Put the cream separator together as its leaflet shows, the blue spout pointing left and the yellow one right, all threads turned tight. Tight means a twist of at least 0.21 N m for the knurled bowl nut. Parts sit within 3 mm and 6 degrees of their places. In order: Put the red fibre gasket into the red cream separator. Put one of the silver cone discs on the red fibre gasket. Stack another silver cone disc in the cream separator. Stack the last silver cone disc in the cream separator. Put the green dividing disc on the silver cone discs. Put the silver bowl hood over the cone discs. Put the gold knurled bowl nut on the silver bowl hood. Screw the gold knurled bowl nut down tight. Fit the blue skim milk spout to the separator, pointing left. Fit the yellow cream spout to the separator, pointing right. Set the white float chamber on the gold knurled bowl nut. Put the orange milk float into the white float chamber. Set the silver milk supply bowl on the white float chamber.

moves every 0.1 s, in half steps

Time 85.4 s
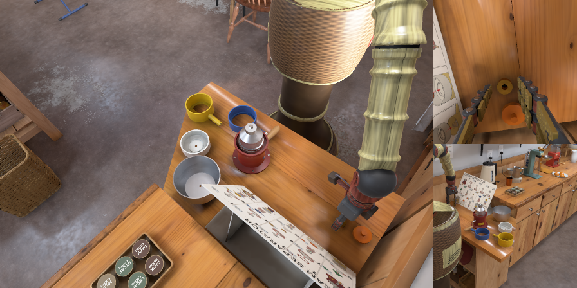C556 R574719321500600500576500565050e582574395

R500522502
R500514504
hold
hold
hold
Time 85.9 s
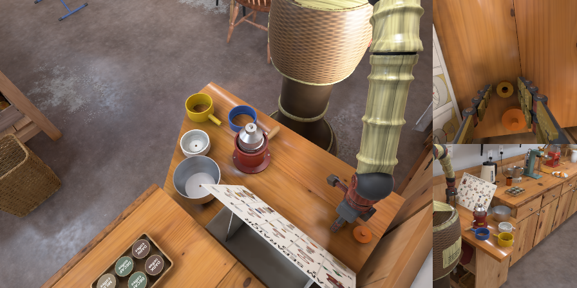C556 R574722321500600500576500565050e582578395

hold
hold
hold
R498496504
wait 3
R500496502500500500473
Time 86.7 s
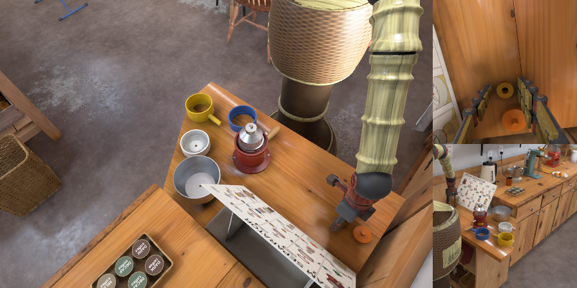C556 R574722321500600500576500565050e581578395

hold
hold
hold
hold
